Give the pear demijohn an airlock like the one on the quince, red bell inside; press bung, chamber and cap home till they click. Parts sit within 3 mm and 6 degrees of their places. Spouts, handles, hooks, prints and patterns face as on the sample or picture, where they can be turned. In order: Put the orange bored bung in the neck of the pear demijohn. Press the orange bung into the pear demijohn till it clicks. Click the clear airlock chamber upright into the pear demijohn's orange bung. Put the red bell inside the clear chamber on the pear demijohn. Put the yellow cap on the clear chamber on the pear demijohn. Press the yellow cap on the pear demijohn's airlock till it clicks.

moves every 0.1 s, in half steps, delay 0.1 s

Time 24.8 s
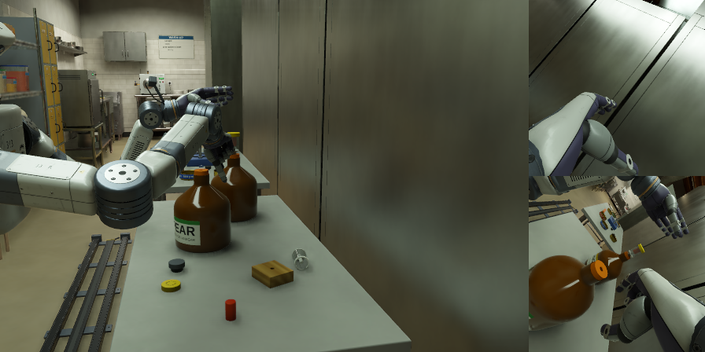C513 R475562553528592529488474596042t515508624i515586625m506544574r490541565l478540558e441549443 L468513602594500465467536413096t515512623i521394624m504394625r487393622l472396602e374595605

R569546457519546538500l500499501 L494502530
R569546457519548538500 L494500530
R567546458519546538500 L492500531
R568546456518546535500 L492500531
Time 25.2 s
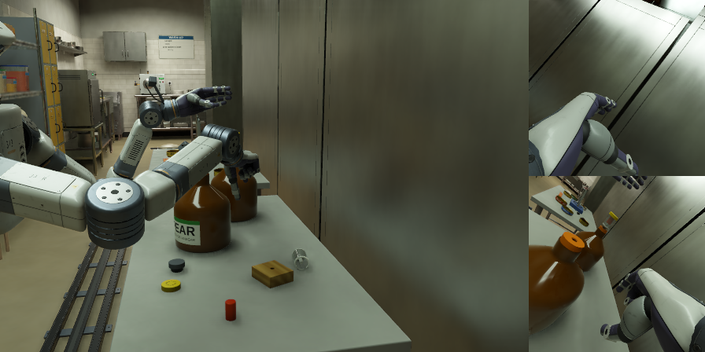C513 R488571544513593534527463589042t515508624i515586625m506544574r490540566l479539559e438556437 L467513608594500465467536413096t515512623i521394624m504394625r487393622l472396602e370594609

R565546458518546535500 L492500529e480492522
R565548458517548537500 L494500530
R565550458519548538500 L494502530
R564552459517546537500 L492502529
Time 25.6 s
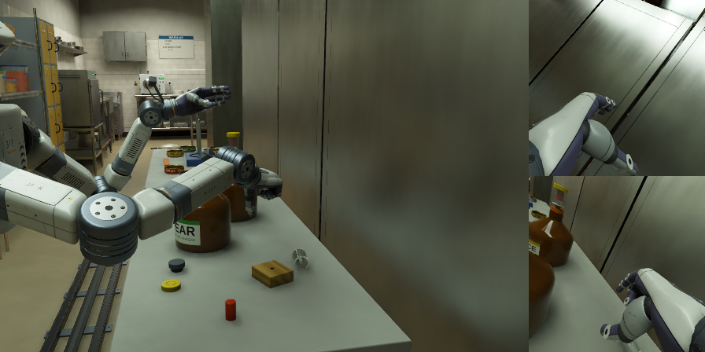C513 R501580536502590544563465569042t515508624i515586625m506544574r490540566l479539560e436562434 L465513614594500465467536413096t515512623i521394624m504394625r487393622l472396602e367593613

R565552458517546537500 L492500529
R562552459518546535500 L492500529
R560554460518548535500 L493500532
R554554464518544535500 L493500527
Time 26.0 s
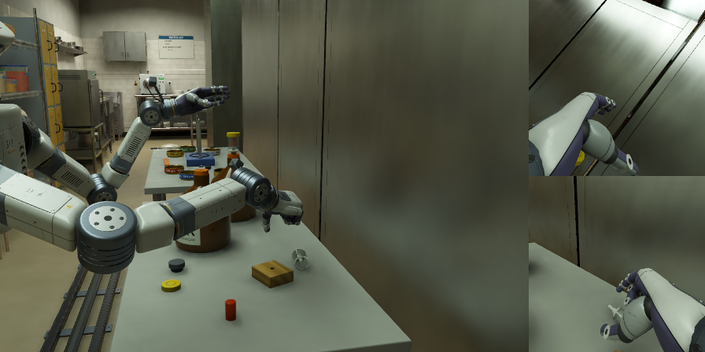C513 R514591528495583556589479540042t515508624i515586625m506544574r490540566l479539560e435566435 L464513621594500465467536413096t515512623i521394624m504394625r487393622l472396602e363591616

R548550468515540532500e501506518 L494500526
R537544474512532524500e501502513 L495500522
R524532484508524516500 L496500516
R511520494504514510500 L497500507
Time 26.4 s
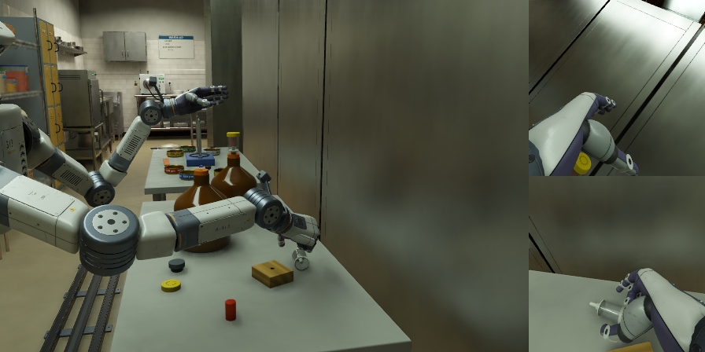C513 R524601521494575566599497512042t515508624i515586625m506544574r490540566l479539560e435568438 L462513626594500465467536413096t515512623i521394624m504394625r487393622l472396602e360590619

hold
hold
hold
R502510501501500498500t500504500i500494500
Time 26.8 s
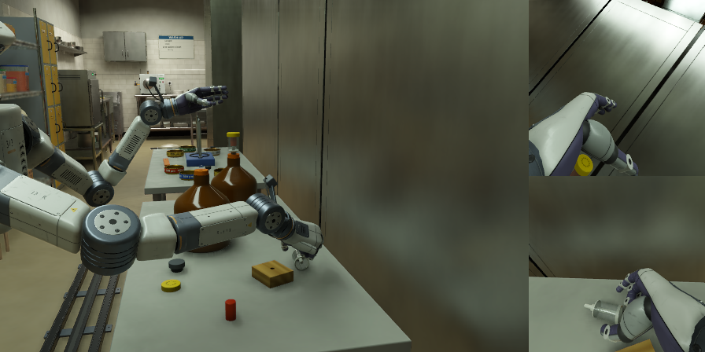C513 R525603521495573568600502506042t515508624i515586625m506544574r490540566l479539560e435568439 L462513627594500465467536413096t515512623i521394624m504394625r487393622l472396602e360590620

R502520505
R501532509503500497500t500504500i500494500
R502534512t500504500i500495500
R501534509i500495500
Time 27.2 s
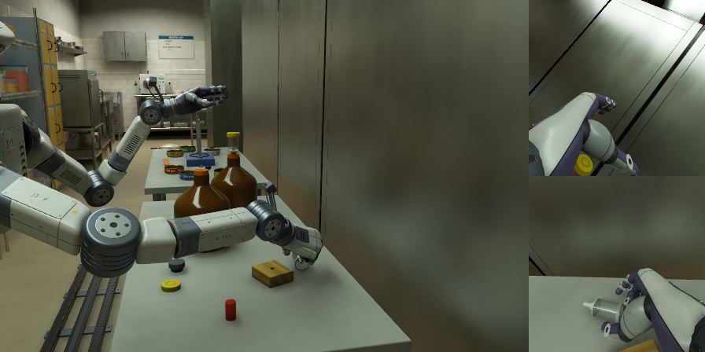C513 R526607522496572569600500506035t515512624i515580625m506544574r490540566l479539560e434570441 L462513627594500465467536413096t515512623i521394624m504394625r487393622l472396602e360590620

R501526507501500498500t500503500i500495500
R500518504t500504500i500496500
R499512502t500504500i500496500
Rt500504500i500496500
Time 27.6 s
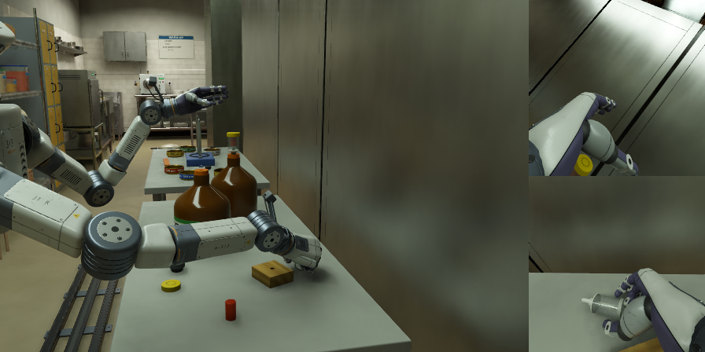C513 R526612523496572569600499506028t515516624i515574625m506544574r490540566l479539560e434573444 L462513627594500465467536413096t515512623i521394624m504394625r487393622l472396602e360590620

R500502500t500504500i500496500
Rt500504500i500496500
Rt500505500i500496500
Rt500501500i500499500
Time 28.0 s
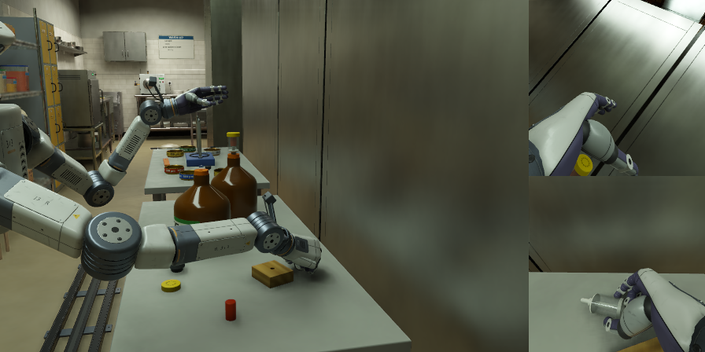C513 R526613523496572569600499506022t515520625i515570625m506544574r490540566l479539560e433573444 L462513627594500465467536413096t515512623i521394624m504394625r487393622l472396602e360590620

Rt500504499i500496499
Rt500509498i501491498m500500497r500500497l501500498
Rt501513497i502488497
R500498500m500500497r500500497l501500497
R500490500500498500500t501513498i501487497m500500497r500500497l501500497
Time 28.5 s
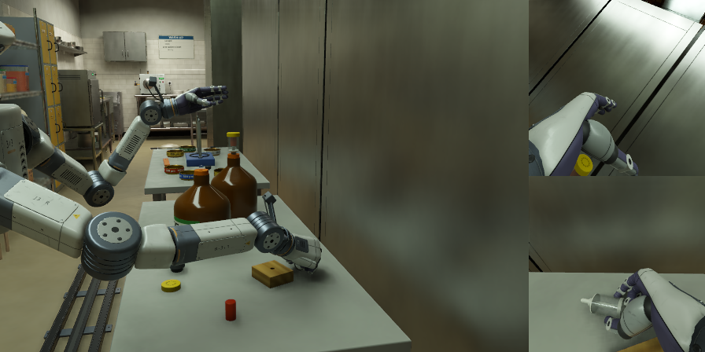C513 R526613523496572569600499506020t515522624i516569625m507544572r490540564l479539558e433573444 L462513627594500465467536413096t515512623i521394624m504394625r487393622l472396602e360590620

R500478500499496497500m500500497r500500497
R494454504493486486500m500500497r500500497l500500498
R485430511487476473500m500500497r500500497l500500498
R470410520482466465500
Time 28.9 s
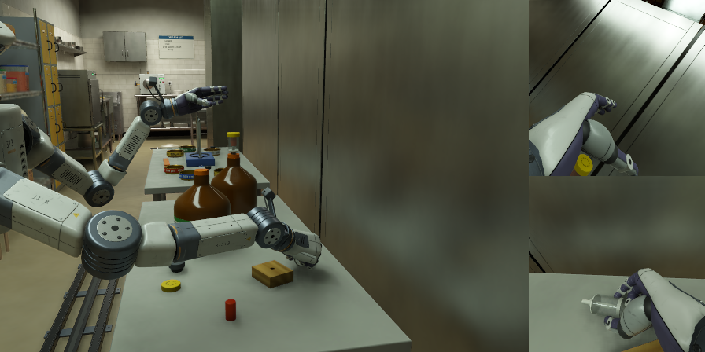C513 R526609523496573568599496510019t515522624i515569625m507544568r491540561l479539555e434572442 L462513627594500465467536413096t515512623i521394624m504394625r487393622l472396602e360590620

R460406525479460461500i502488497m500500497r500501498l500501498e508468464
R451406530480458459500e508466469
R445410534481458457500m500500497r499501498l500501498e507468473
R442414537480460459500
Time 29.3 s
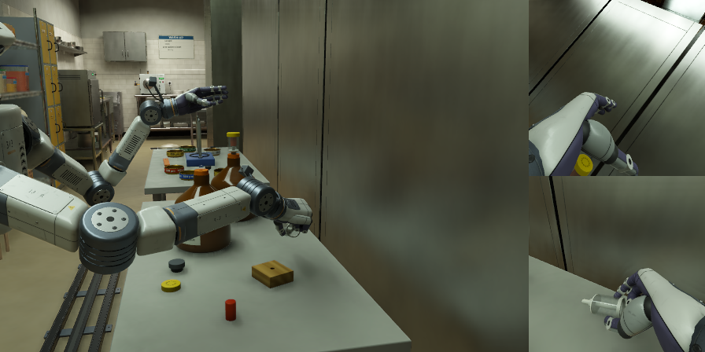C513 R518590528501582557589473537019t515522624i515569625m507544565r491540558l479540553e436566436 L462513627594500465467536413096t515512623i521394624m504394625r487393622l472396602e360590620

R439414538480458459500
R437418537480458459500m500501499r500502499l500501499
R433422537480458459500
R432424539480460459500
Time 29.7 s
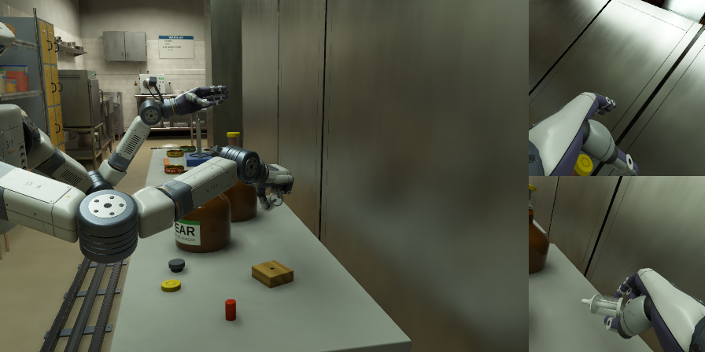C513 R506573535512588546564458565020t515522624i515569625m507544563r490541557l478541551e437559433 L462513627594500465467536413096t515512623i521394624m504394625r487393622l472396602e360590620

R429424542481458457500
R429428542480458459500e511454511
R429428542480460459500
R427430541480460459500
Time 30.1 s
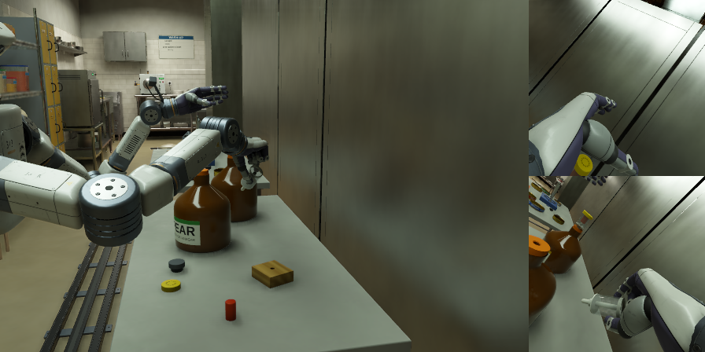C513 R493558543526589538528455585020t515522624i515569625m507545562r490542556l478541551e439551434 L462513627594500465467536413096t515512623i521394624m504394625r487393622l472396602e360590620

R423436544480460459500
R421438545478458459500
R421442545478458459500
R418446546480458459500
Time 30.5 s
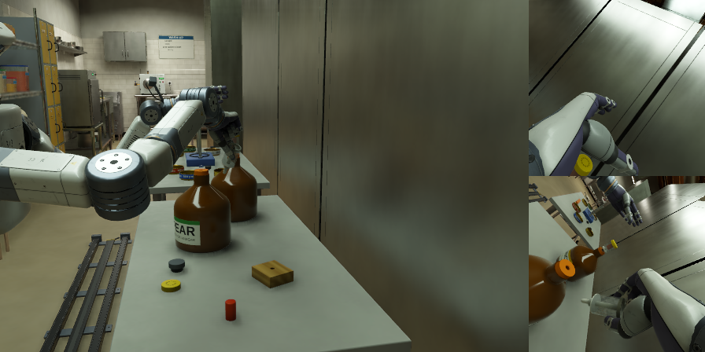C513 R478544551541584535491466593020t515522624i515569625m507545562r490542556l478541551e441542439 L462513627594500465467536413096t515512623i521394624m504394625r487393622l472396602e360590620

R416456548480460459500
R422480543481464462500
R433504537483468467500
R456522523488474476500e499490517
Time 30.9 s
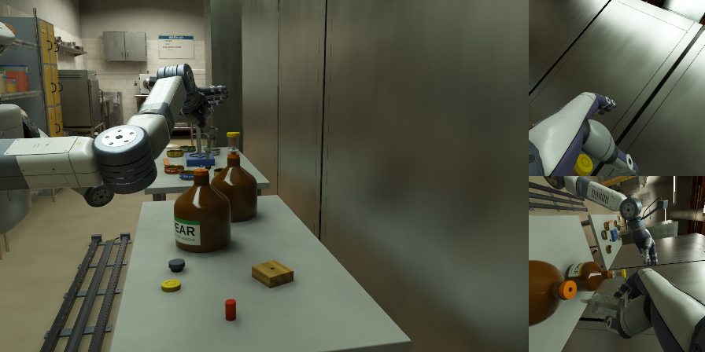C513 R462535561555575537458487590020t515522624i515569625m507545562r490542556l478541551e442533448 L462513627594500465467536413096t515512623i521394624m504394625r487393622l472396602e360590620

R481528509493482484500e500504504
R496520500497492492500e501508498
Re500500500
hold
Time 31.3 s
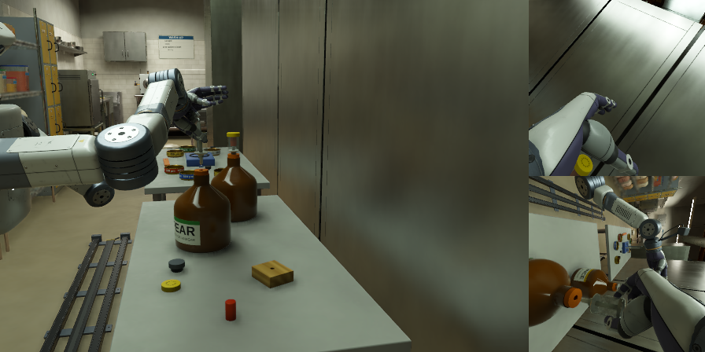C513 R456539564559570540445499583020t515522624i515569625m507545562r490542556l478541551e442533450 L462513627594500465467536413096t515512623i521394624m504394625r487393622l472396602e360590620

hold
R502500501t502514497i502487497r500501500l500501500
R500504500t502516496i502486496
R498508499501500498500i502485496
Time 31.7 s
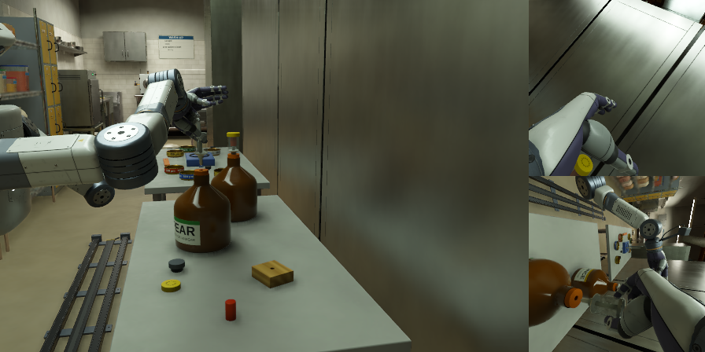C513 R456540564559570540445499584020t515522624i516569625m507545562r490542556l478541551e442533450 L462513627594500465467536413096t515512623i521394624m504394625r487393622l472396602e360590620

R498510499
R498512499
R500512500
R500512500
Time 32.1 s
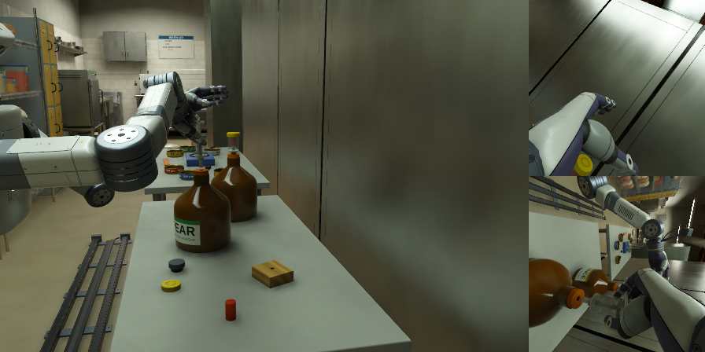C513 R456541564560570540445499584019t516522624i516569625m507545562r490543556l478542551e442534449 L462513627594500465467536413096t515512623i521394624m504394625r487393622l472396602e360590620

R500510500
R500510500
R500512500
R500512500
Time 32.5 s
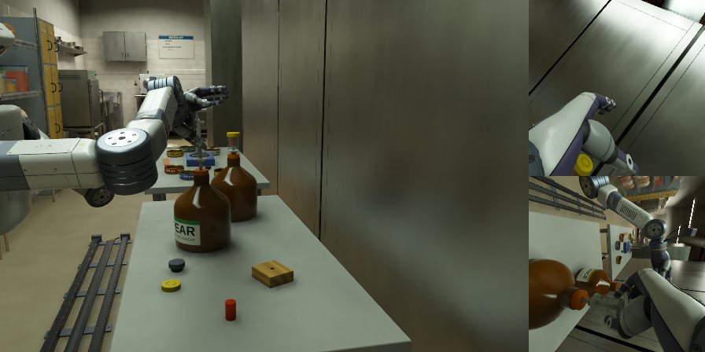C513 R456544564560570540445499584019t516522624i516569625m507545562r490543556l478542551e442535449 L462513627594500465467536413096t515512623i521394624m504394625r487393622l472396602e360590620

R500512500
R500512500
R500512500
R500512500
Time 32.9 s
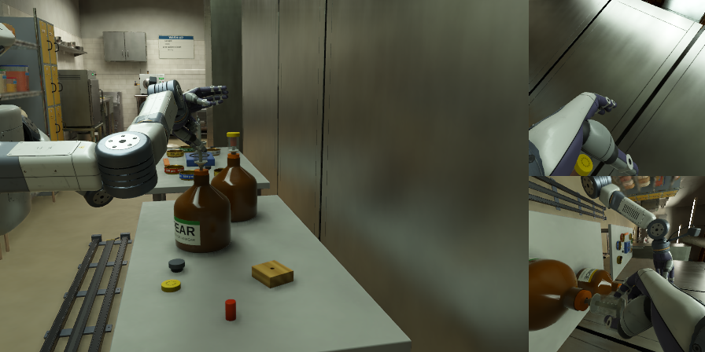C513 R456546564560570540445499584019t516522624i516569625m507545562r490543556l478542551e442537448 L462513627594500465467536413096t515512623i521394624m504394625r487393622l472396602e360590620

R500512500
R500512500
R501510498
R501514498
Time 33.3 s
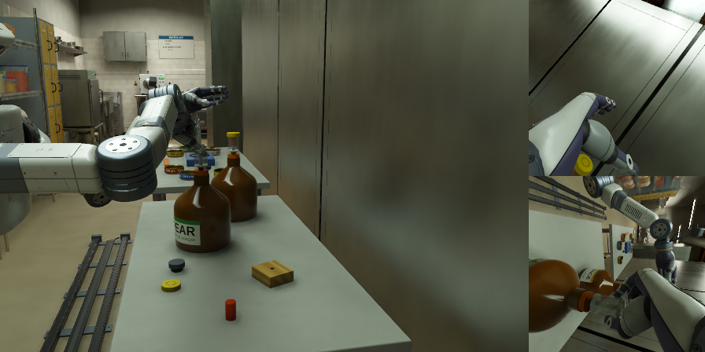C513 R456548564560569540445499584019t515522624i516569625m507545562r490543556l478542551e442538448 L462513627594500465467536413096t515512623i521394624m504394625r487393622l472396602e360590620

R500516500
R500518500
R500516500
hold
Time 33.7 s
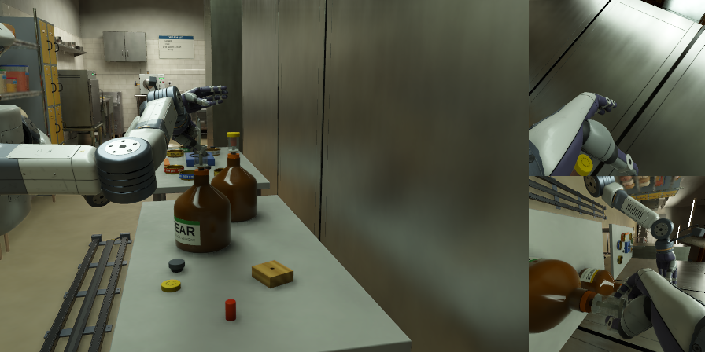C513 R456549564560569541445499584019t513522624i515569625m507545562r490543556l478542551e442539448 L462513627594500465467536413096t515512623i521394624m504394625r487393622l472396602e360590620

hold
R500512500t504511498i502489497
R500508500t501504499i500496499
R500502500t500499500i500501500
R500494500t500497500i500503500 L502500501
R500474500t500495500i500504500
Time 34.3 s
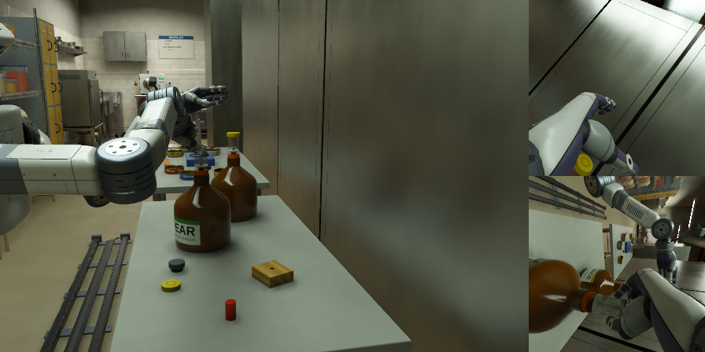C513 R456550564560569540445499584021t512522624i514571625m507545562r490543556l478542551e442539448 L462513627594500465467536413096t515512623i521394624m504394625r487393622l472396602e360590620

R500456496t502493500i501508500m500499505r500498503l501498502
R494460472500502500500t502495500i501506500m500499506r500497504l500499503
R489482443499508502500m500500507r500498506l500499504
R487510415498512504500m500500506l500499503
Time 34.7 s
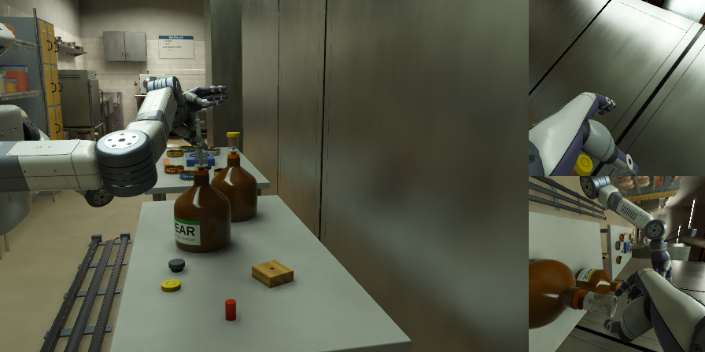C513 R455543562560570540445499584030t514515624i515578625m507544566r490541559l478541553e442535447 L462513627594500465467536413096t515512623i521394624m504394625r487393622l472396602e360590620

R486530401498512506500t501500501m500500505r500500503l501498504
R489544396498512506500m500499504r500500502l501498503e479522398
R491546395498514506500r500500502l501499503e472522394
R496548394498514506500r500500502e465522397
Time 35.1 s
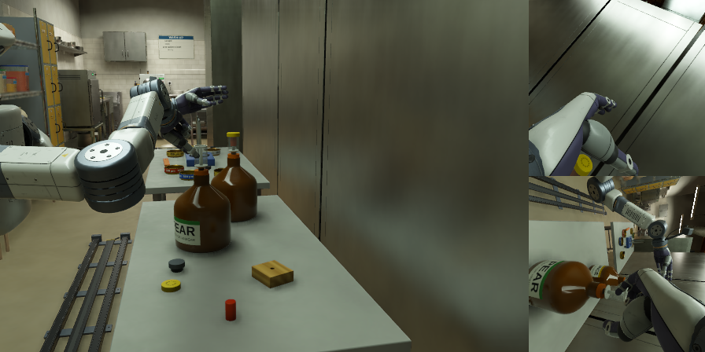C513 R453548543561572534453498588031t515515624i515579625m507544573r490540563l479539557e439538430 L462513627594500465467536413096t515512623i521394624m504394625r487393622l472396602e360590620

R499548396498514506500r500500502
R508550397498514506500l500500501
R513552399498514506500
R519552402496514505500
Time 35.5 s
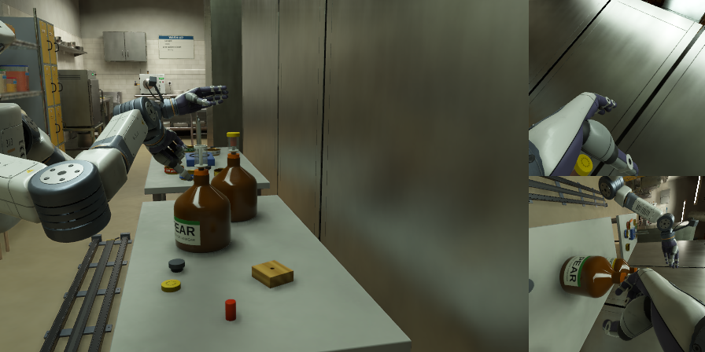C513 R453558521562574527462498592031t515515625i515579625m507543574r490540566l479539559e431543409 L462513627594500465467536413096t515512623i521394624m504394625r487393622l472396602e359590619

R524552404496514505500
R531554404498514506500
R536554407498514506500
R542556409498514506500
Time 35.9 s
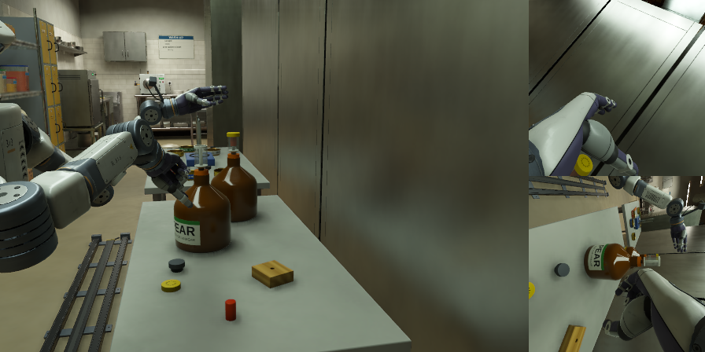C513 R457568501561576520471498596031t515515625i515579625m507543574r490540566l479539559e418547392 L462513627594500465467536413096t515512623i521394624m504394625r487393622l472396602e359590619

R545556411496514505500
R551556413496514505500
R554556416498514504500
R559558420498514504500
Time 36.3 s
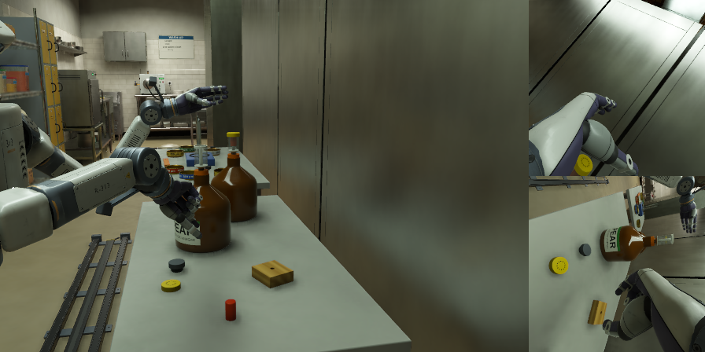C513 R466580482560579512481499598031t515515625i515579625m507543574r490540566l479539559e406547382 L462513627594500465467536413096t515512623i521394624m504394625r487393622l472396602e359590619

R561558421498514504500
R556556432498512504500
R548552442498510504500
R534542460497508503500
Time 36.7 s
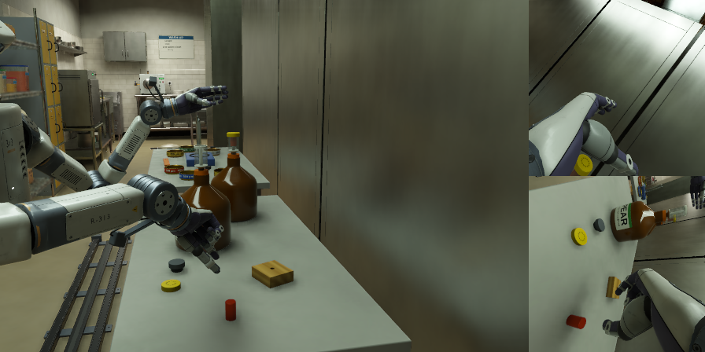C513 R478592467559581507490499599031t515515625i515579625m507543574r490540566l479539559e401548378 L462513627594500465467536413096t515512623i521394624m504394625r487393622l472396602e359590619

R521530476497506501500
R508518490
hold
hold
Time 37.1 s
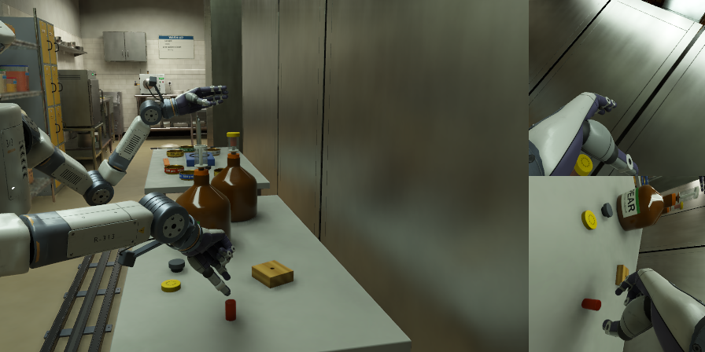C513 R483598460558582503494500600031t515515625i515579625m507543574r490540566l479539559e401550379 L462513627594500465467536413096t515512623i521394624m504394625r487393622l472396602e359590619

hold
R502510501t500505500i500496501e506496502
R504522502
R506534502t500505499i500495500
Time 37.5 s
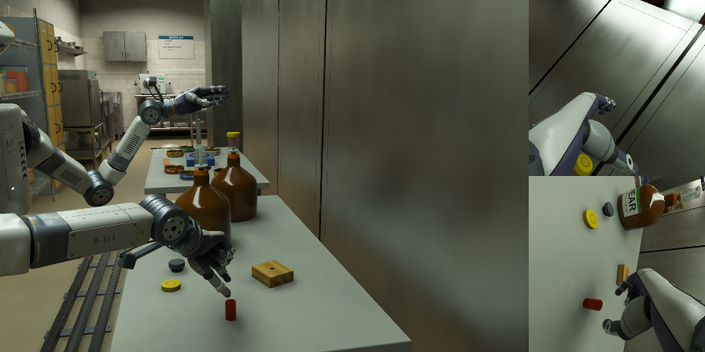C513 R483600460558582503494501600028t515517625i515577625m507543574r490540566l479539559e401550379 L462513627594500465467536413096t515512623i521394624m504394625r487393622l472396602e360590619

R503538503t500505500i500494500
R504536502500502500500t500504500i500494500
R504528500t500503500i500495500
R504518500t500504500i500494500
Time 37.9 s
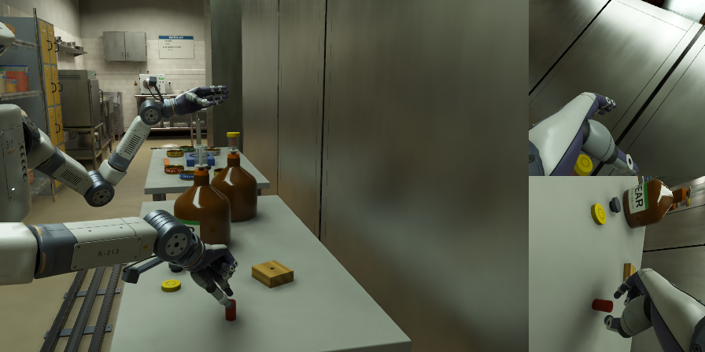C513 R484607461558582503495501600019t515523625i515570626m507543574r490540566l479539559e402552380 L462513627594500465467536413096t515512623i521394624m504394625r487393622l472396602e360590620

R502510501t500505500i500494500
Ri500494500
R500502500t500505500i500494500
Rt499505500i500494500
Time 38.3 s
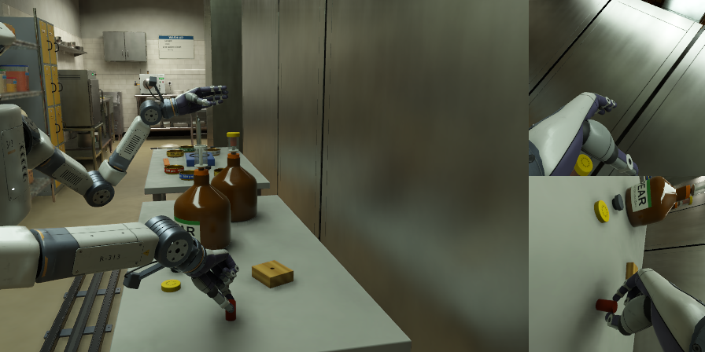C513 R484609461558582503495501600011t515527625i515563626m507543574r490540566l479539559e403553380 L462513627594500465467536413096t515512623i521394624m504394625r487393622l472396602e360590620

Rt500501500i500497500
Rt500504499i501494498
Rt501509497i501490496m500500497r500500497l500501498
Rt502513496i502489496l501500497
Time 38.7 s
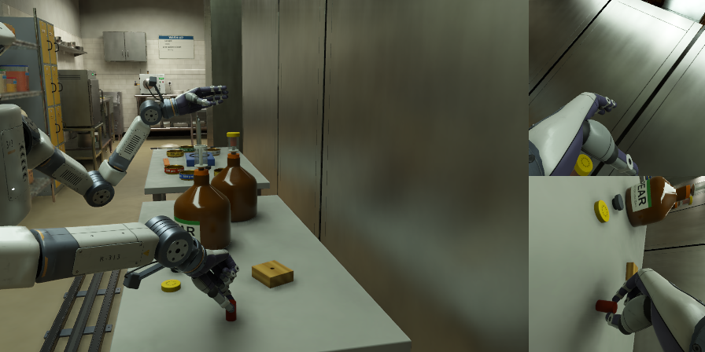C513 R485609461558582503495501600009t515528625i515561626m507543574r490540566l479539559e403553380 L462513627594500465467536413096t515512623i521394624m504394625r487393622l472396602e360590620

Rm500500497r500500497l501501497
Rt501513497i502489497m500500497r500500497l501501497
R500492500m500500497r500500497
R499478502500498500500i502488496m500500497r500500497l500500498
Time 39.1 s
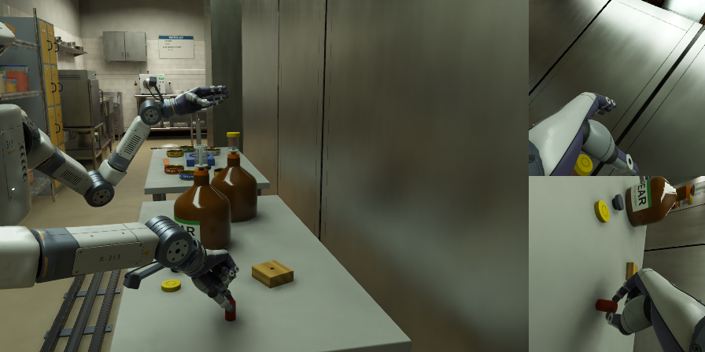C513 R485609461558582503495501600007t516530624i516561626m507543570r490540562l479540555e403553380 L462513627594500465467536413096t515512623i521394624m504394625r487393622l472396602e360590620

R496452509501494498500m500500497r500500497l500500498
R493430521500490500500
R488416540500486500500m500500497r500501497l500501498
R485412557500484500500
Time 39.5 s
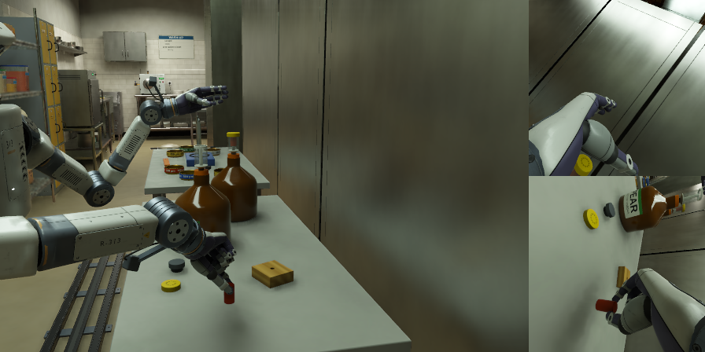C513 R484598464558581505490500599008t515529625i516561625m507543567r491540559l479540553e403551380 L462513627594500465467536413096t515512623i521394624m504394625r487393622l472396602e360590620

R481416568500482500500m500500497
R479418573500484500500m500501498r499501499l500501499e539484527
R476424579499484502500
R477426582500484500500
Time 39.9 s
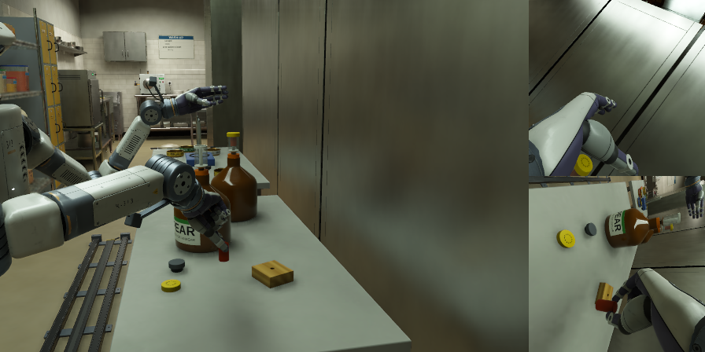C513 R479581478557581512479501598008t515529625i516561625m507544564r490542557l479541552e409549384 L462513627594500465467536413096t515512623i521394624m504394625r487393622l472396602e360590620

R477432583500482500500m500501499r500502499
R477432583502482501500
R476434585502484501500
R475436587500484500500e553474565
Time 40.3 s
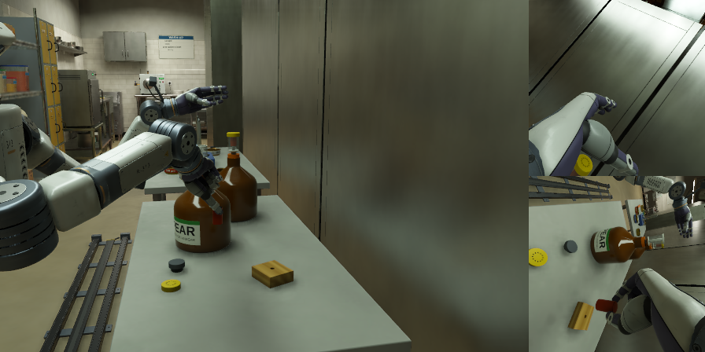C513 R475567495555581519467500594008t515529625i516561625m507545563r490543556l478542551e420546393 L462513627594500465467536413096t515512623i521394624m504394625r487393622l472396602e360590620

R474438589500484500500e549472565
R475438592500482500500e548466572
R476442590500482500500e545470579
R474444591500484500500e543472580
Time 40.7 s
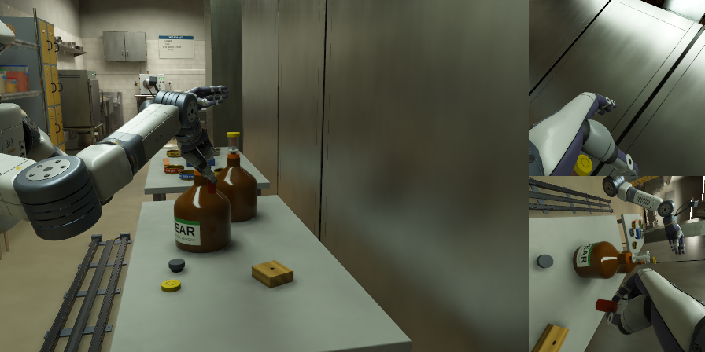C513 R469555514552581525456501590008t515529625i516561625m507545563r490543556l478542551e430540407 L462513627594500465467536413096t515512623i521394624m504394625r487393622l472396602e360590619

R475442593501484498500e535468584 Le500496500
R473446593501484498500e531464588
R475446593500482500500
R472448594500484500500
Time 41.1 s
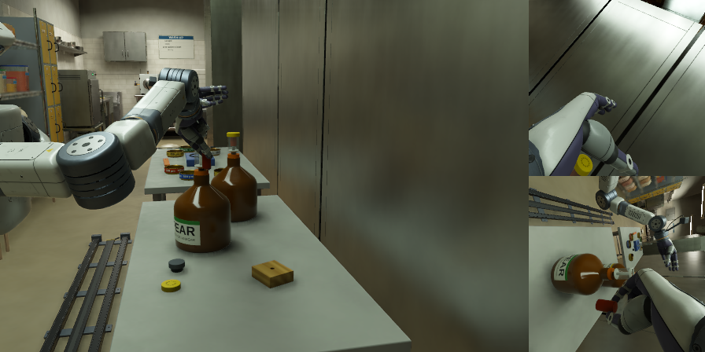C513 R464543533549581531446501584008t515529625i516561625m507545563r490543556l478542551e438534424 L462513627594500465467536413096t515512623i521394624m504394625r487393622l472396602e360590620

R474450595500484500500
R472456594500484500500
R474464589502484501500t502512497e503470588
R478474580503486499500
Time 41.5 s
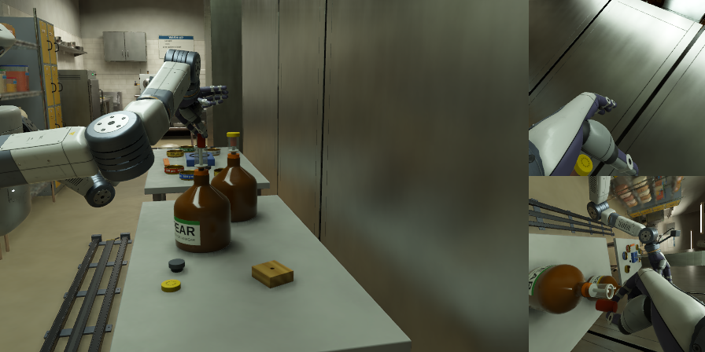C513 R458533552545582536436501577008t515529625i516561625m507545563r490543556l478542551e441527444 L462513627594500465467536413096t515512623i521394624m504394625r487393622l472396602e360590620

R485488557501490498500
R489502537500494500500
R496506516
R500504506
